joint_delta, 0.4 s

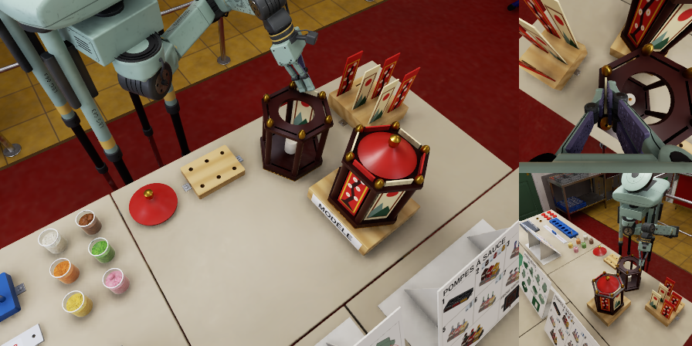R joints -104 92 56 126 86 90 -37, 589 259 223, 52 11 -85, 23 -97 2, 5. Torso joints 612. Base. Camera 929 -416 902, -32 44 -84, 79 61 2

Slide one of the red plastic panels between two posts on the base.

R501502498498498501500519 B500500500
